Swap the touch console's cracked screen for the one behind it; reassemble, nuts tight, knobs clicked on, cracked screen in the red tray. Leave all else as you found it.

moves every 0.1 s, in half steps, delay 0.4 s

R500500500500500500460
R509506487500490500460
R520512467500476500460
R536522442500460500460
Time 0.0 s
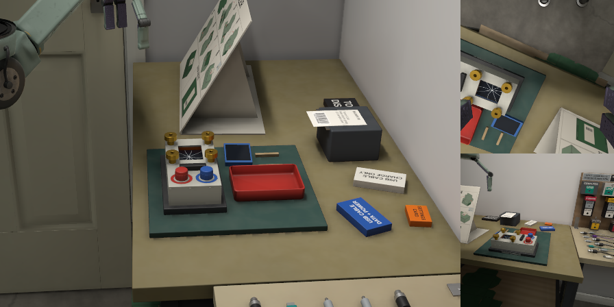C528 R454617599500600500450500586120e429599674

R547528425500448500460e532474446
R554534415500440500460e562498434
R556536413500438500460e571512430
R556540413498436498460e569518430
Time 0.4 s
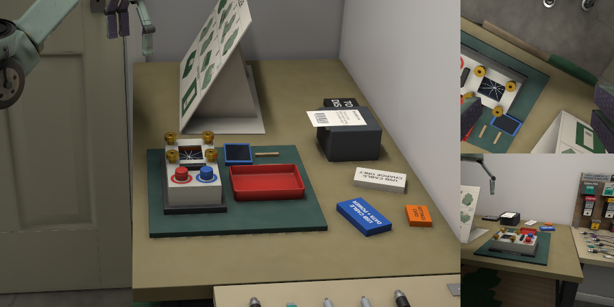C528 R457618595500600500440500580102e429597672

R554546415498436498464e565526432
R551554417498436498500e558526434
R551560421500436498500e554532433
R545558431500442498500e546534443
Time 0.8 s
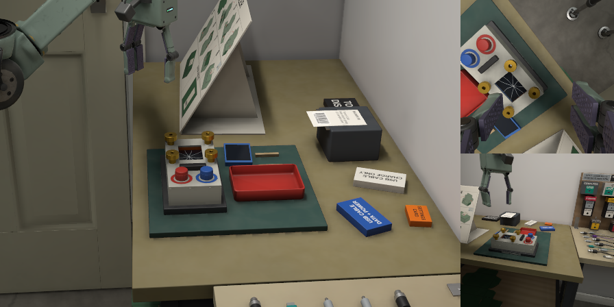C528 R468625577499600501413499549065e439595659

R534550446498454498500e531524456
R520532469498472498500
R509512487498488498500
hold
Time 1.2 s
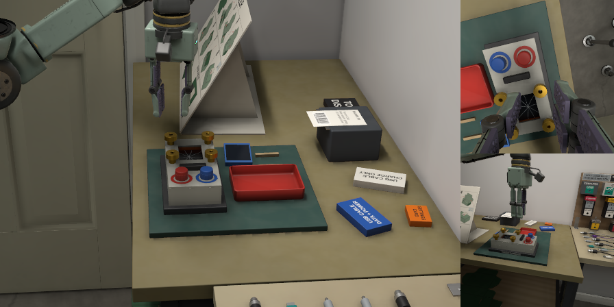C528 R478636561499600501400499506034e451600645

R500500500
R500500502500500500500
R498516500
R498540500
